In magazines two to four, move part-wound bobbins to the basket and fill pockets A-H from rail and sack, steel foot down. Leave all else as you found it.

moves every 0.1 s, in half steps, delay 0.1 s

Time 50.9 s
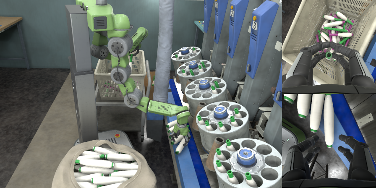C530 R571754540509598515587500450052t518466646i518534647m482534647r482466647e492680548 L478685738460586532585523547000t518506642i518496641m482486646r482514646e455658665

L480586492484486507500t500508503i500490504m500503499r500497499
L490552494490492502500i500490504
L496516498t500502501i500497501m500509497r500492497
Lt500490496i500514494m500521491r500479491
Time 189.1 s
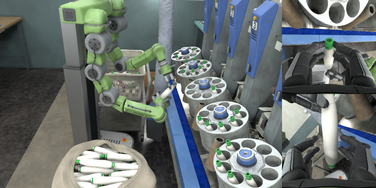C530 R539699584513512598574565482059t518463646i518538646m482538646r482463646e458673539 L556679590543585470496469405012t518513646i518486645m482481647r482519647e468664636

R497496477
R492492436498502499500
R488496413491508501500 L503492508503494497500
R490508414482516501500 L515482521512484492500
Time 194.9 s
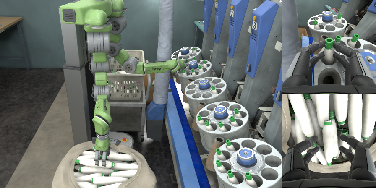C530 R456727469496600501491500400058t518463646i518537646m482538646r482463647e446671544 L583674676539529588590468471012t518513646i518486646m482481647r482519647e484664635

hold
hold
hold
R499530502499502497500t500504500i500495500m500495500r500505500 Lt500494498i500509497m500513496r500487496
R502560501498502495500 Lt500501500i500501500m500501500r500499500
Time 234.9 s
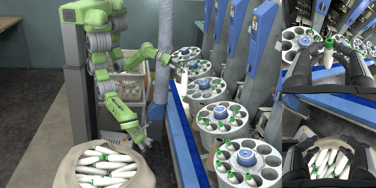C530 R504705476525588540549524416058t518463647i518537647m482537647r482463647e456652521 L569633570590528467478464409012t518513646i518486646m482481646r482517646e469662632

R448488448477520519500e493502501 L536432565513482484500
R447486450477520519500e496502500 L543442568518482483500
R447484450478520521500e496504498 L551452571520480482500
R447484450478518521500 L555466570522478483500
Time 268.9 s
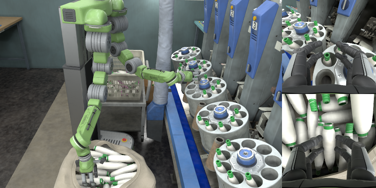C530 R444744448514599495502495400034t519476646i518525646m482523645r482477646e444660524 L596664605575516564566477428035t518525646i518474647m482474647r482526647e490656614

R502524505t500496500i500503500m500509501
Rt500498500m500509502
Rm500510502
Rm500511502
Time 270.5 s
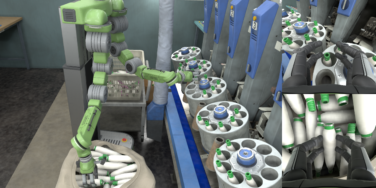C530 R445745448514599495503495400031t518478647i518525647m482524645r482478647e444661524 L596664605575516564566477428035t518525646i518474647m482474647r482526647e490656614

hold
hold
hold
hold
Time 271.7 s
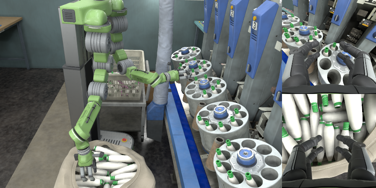C530 R443730448513599494502494400044t518470647i518531647m482531646r482472647e444656528 L572659591585500552549463421054t518535647i518466647m482466647r482534647e472663622

R522444498502500505500t500495499i500505499m500505500 L421566456496518483500
R536448497502500505500m500499500 L422568459497520486500
R546454499502500505500m500499500 L422570464497520486500
R551462502503500503500 L421572465495522485500
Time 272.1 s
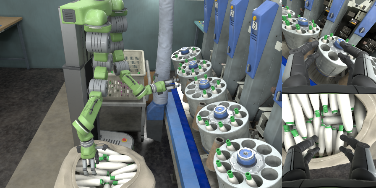C530 R449718448509600496503495400058t518463646i518537646m482537646r482464647e446652527 L555674582591491539532456416054t518535647i518465646m482466647r482534647e466667627

R553466502503500503500 L423572466495524487500
R555466503502500505500 L420572467496524488500
R554466505502498505500 L419570471496526488500
R553466507503498503500 L418570473496528490500
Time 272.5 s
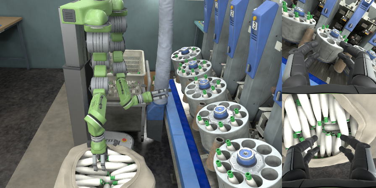C530 R461711448504600497503497400058t518463646i518537646m482537647r482463647e448648526 L537689574596482523512452413054t518535647i518465646m482466647r482534647e462671629

R550462510503500503500 L417570475496530490500
R546458515503500503500 L417570476496532490500
R541454521503500503500 L417568476495532491500
R534456523 L421562481497532492500
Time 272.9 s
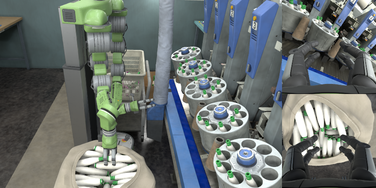C530 R472702450501600499503499400058t518463646i518537646m482537647r482463647e451644525 L519704567597475501488449415054t518535647i518465647m482466647r482535647e460673627

R517474516 L451536488498520495500
R506490507500502500500e503524497 L484512498498508499500e497498492
hold
hold
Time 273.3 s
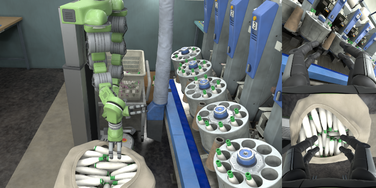C530 R476697453500600499503499400058t518463646i518537646m482537647r482463647e451644526 L511710565595472490476448418054t518535647i518465646m482466647r482535647e458673625

hold
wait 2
L499500502
L499502502
hold
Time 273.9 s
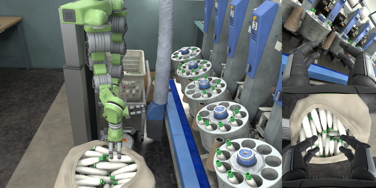C530 R476698453500600500503500400058t518463646i518537646m482537647r482463647e451646526 L511710565596472490476448418054t518535647i518465646m482466647r482535647e458673625

hold
hold
R453500513506498500500
R408504523513494501500
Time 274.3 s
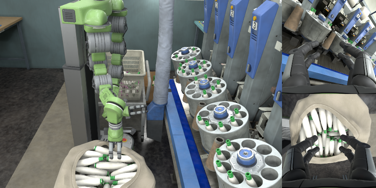C530 R472698454500600501503501400058t518463646i518537646m482537647r482463647e450645526 L511711565596472490476448418054t518535647i518465646m482466647r482535647e458673625

R393510529514494502500e481508516 Le500498500
R394520532516494502500
R401534535517494505500
R411548537517494505500
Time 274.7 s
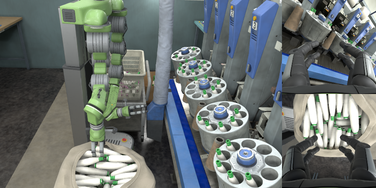C530 R449702461499599513508513401058t518463646i518537646m482537647r482463647e447647529 L511711565596472490476448418054t518535647i518465646m482466647r482535647e458673625

R423564540518494503500
R434574540518494503500
R451584540517494505500
R468586536514494503500
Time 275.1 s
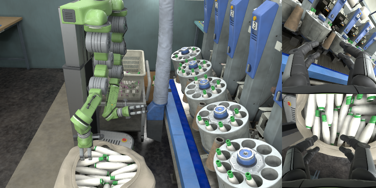C530 R435718470496596527512527405058t518463646i518537646m482537647r482463647e445653530 L511711565596472490476448418054t518535647i518465646m482466647r482535647e458673625

R481578531512494503500
R490562524507496503500
R497534514
hold
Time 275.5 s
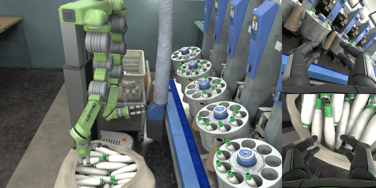C530 R432732475494594533514534407058t518463646i518537646m482537647r482463647e445658530 L511711565596472490476448418054t518535647i518465646m482466647r482535647e458673625

hold
R500530504499496502500t500502500i500497500m500497500r500503500
R501560509500494504500t500505500i500495500m500495500r500505500
R500556511m500495500r500505500
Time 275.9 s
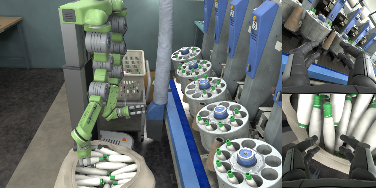C530 R432739476492594533516534407055t518465646i518535646m482535647r482465647e445660529 L511711565596472490476448418054t518535647i518465646m482466647r482535647e458673625

R500534511t500505500i500495500m500495500r500505500
R499516508t500501500i500499500m500499500r500502499
R499512513t500506499i500491499m500493500r500509498
Rt500513497i500483496m500485497r500518495
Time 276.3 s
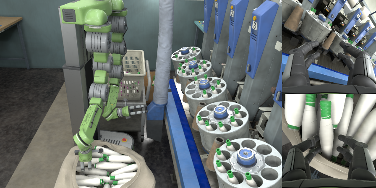C530 R432742476491594532516533407047t518468646i518531646m482529645r482470646e445662530 L511711565596472490476448418054t518535647i518465646m482466647r482535647e458673624

Rt500519495i500474492m500476494r500525492
R498508506i500481494m500479495r500523494
Rt500517495i500479493m500484495r500523493
Rt500518495i500478493m500484495r500524492
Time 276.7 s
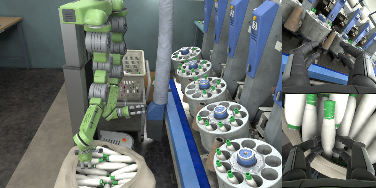C530 R432743477491594533516534407032t518474645i518523644m482517643r482477645e445662530 L511711565596472490476448418054t518535647i518465646m482466647r482535647e458673624

Rm500484494
Ri500477492m500483494r500525492
hold
hold
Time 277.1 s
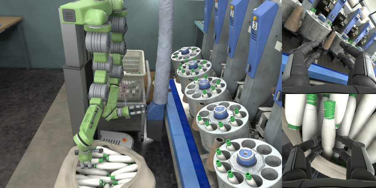C530 R432743477491594533516534407032t518475646i518523645m482517644r482477645e445662530 L511711565596472490476448418054t518535647i518465646m482466647r482535647e458673624

Rt500519494i500476492m500482493r500525491
hold
R509486504499500491500 L505492489504502502500
R522462505502500479500 L511484474507504505500
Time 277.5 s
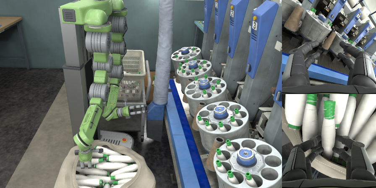C530 R433742477493594533517534407032t518476646i518524646m482517644r482478645e445661530 L511710564596473489476449418054t518535647i518465646m482466647r482535647e458673625

R531446504504500476500t500519494i500474490m500481492r500525491e498484504 L514478465508506508500
R536444506502500479500 L514476465510508508500e506496518
R540448508502500486500 L514476465510510508500e504502521
R544452508 L514478467508510508500
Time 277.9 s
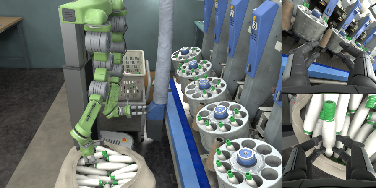C530 R441730478507594534523531408032t518477646i518524646m482515644r482484645e445657532 L514705555596479482474453415054t518535647i518465646m482466647r482535647e459672628

R547452506 L516478467508510508500
R552450506502498496500t500519493m500495499r500509497 L516476466510510508500
R564448498499488493500m500496499r500505499 L514474465509510510500
R582452490497478492500t500517493i500472489r500508496 L514476465509510510500
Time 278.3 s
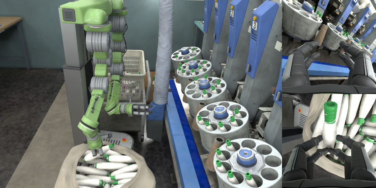C530 R451721479507594534525531408032t518477646i518525646m482505640r482493642e446653534 L518701548596486475472456415054t518535647i518465646m482466647r482535647e460671630

R596464488496476488500 L516474466510510508500
R602476490499476482500 L518474466508510508500
R604482495503476477500 L516474467508512508500
R603482501504476476500e519498471 L515476469508512508500
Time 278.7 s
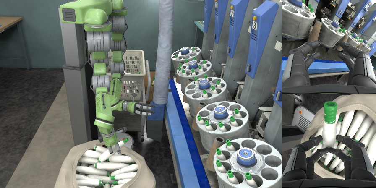C530 R475713476512593534547525415032t518477646i518525646m482505640r482493641e449648529 L522695539594495467467461414054t518535647i518465646m482466647r482535647e461670632

R602480510507476473500e518502473 L516474467508512508500
R599478517508478471500 L517474470508512508500
R597478521509480469500 L517474470507512509500
R593480526509480469500 L518476473507512509500
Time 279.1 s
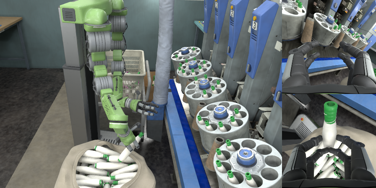C530 R497709479524587542565518426032t518477646i518525646m482505640r482493641e453648524 L525690531591503458462464415054t518535647i518465646m482466647r482535647e461668632

R592478529509480469500 L516474472506514507500
R590478533511480468500 L516474472506514507500
R589476537511482468500 L518474473506514507500
R588472538511482468500 L518476473506514507500
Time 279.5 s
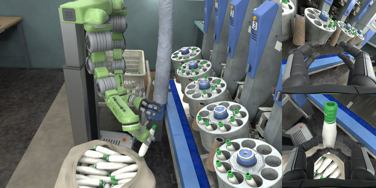C530 R518704487535577553578507438032t518477646i518525646m482505640r482493641e458647520 L529685524586511450456466417054t518535647i518465646m482466647r482535647e462666631

R585470540511482468500 L515476474504514506500
R585466541511482468500 L515474474504514506500
R585464541511482468500 L517474475504516506500
R585464541510482470500 L516476476504516506500
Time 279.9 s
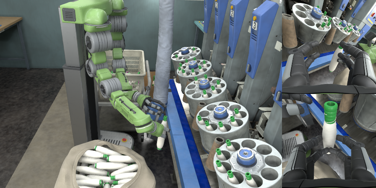C530 R537697496543563565586492450032t518477646i518525646m482505640r482493641e465647517 L533680518579516441448466421054t518535647i518465646m482466647r482535647e463663629

R559472531507488477500 L511484485503510503500
R523488512 L504492495500504500500
R502496501
hold
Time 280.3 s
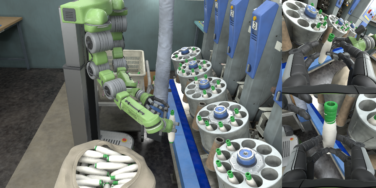C530 R545694500545557569588486455032t518477646i518525646m482505640r482493641e468647515 L535678515576518438445466423054t518535647i518465646m482466647r482535647e464662628

hold
R499498502
L503500497503500499500
L516500487513504495500
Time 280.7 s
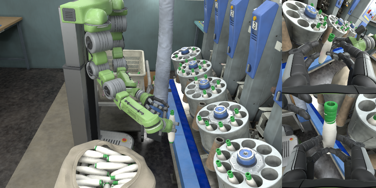C530 R545693500545557569588485454032t518477646i518525646m482505640r482493641e468647515 L535678515576518438445467423054t518535647i518465646m482466647r482535647e464662627

L522500483518506492500
L513500488510502496500
hold
hold
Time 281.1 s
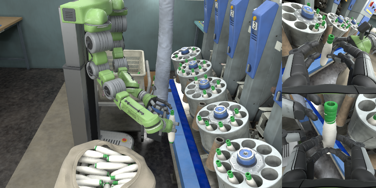C530 R545694499545557569588485454032t518477646i518525646m482505640r482493641e468647515 L538678512576521438442476422054t518535647i518465646m482466647r482535647e466660624

L498496504
hold
L503498499505502498500t500496500i500504500m500504500r500496500
L515500489515504495500t500490500i500509500m500509500r500490500
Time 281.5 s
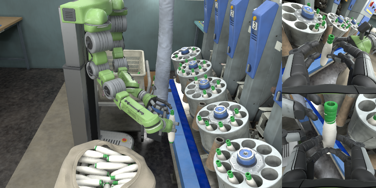C530 R545693500545557569588485454032t518477646i518525646m482505640r482493641e468647515 L539678512575521438442477422053t518535647i518466647m482466647r482534647e466660624

L526502478523506492500t500488500i500512500m500512500r500488500
L532502474526508489500t500487500i500512500m500512500r500488500
L528502479524506490500t500487500i500512500m500512500r500488500
L513500488t500497499i500503499m500503499r500497499
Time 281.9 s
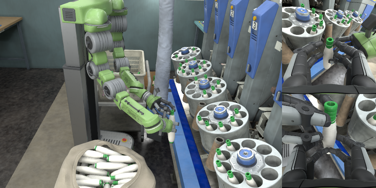C530 R545694499545557569588485454032t518477646i518525646m482505640r482493641e468647515 L545679507574527439437496422024t518519647i518479647m482479647r482521647e470656617

Lt500493498i500510497m500510497r500490497
Lt500489495i500516493m500517493r500483493
Lt500484493i500522491m500524490r500476490
Lt500487494i500519492
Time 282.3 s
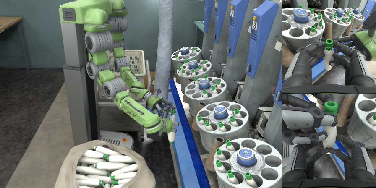C530 R545693500545557569588485454032t518477646i518525646m482505640r482494641e468647515 L545679506574528439437497422013t518514645i518485645m482482646r482517646e470655616

hold
Rt500511496i500481494m500496498r500505498 L499498502t500488495
Rt500503499i500495499m500499499r500501499
Rt500499500i500501500m500501500r500499500 Lm500522491
Rt500499500i500502500m500501500r500499500
Rt500499500i500502500m500502500r500498500
Rt500498500i500502500m500503500r500497500
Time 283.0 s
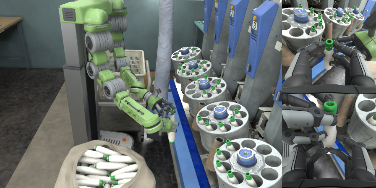C530 R545693500545557569588485454036t518475646i518528647m482507641r482492641e468647515 L545679506574528439437497422013t518514645i518486645m482482646r482517646e470655616

Rt500493500i500506500m500512503r500488502
Rt500488500i500512500m500523505r500478504
Rm500524505r500477504
Ri500506500m500519503r500482503
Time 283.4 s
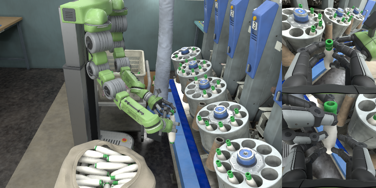C530 R545693500545557569588485454053t518466647i518535647m482521644r482478644e468647515 L545679506574528439437497422013t518514645i518486645m482483646r482517646e470655616

Ri500500499
Ri500498500m500505501r500495501
Rm500503501
hold
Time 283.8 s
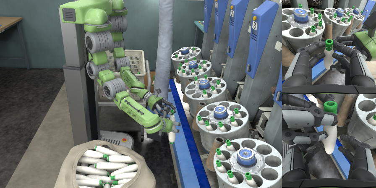C530 R545693500545557569588485454058t518463646i518537647m482536647r482464646e468647515 L545679506574528439437497422013t518514645i518486645m482483646r482517646e470655616

R492492492m500501500r500499500
R474468463499502502500
R456452439496506505500e490480476 L501490507501498498500
R448460433491514511500e482482486 L509468525498494495500e500500500
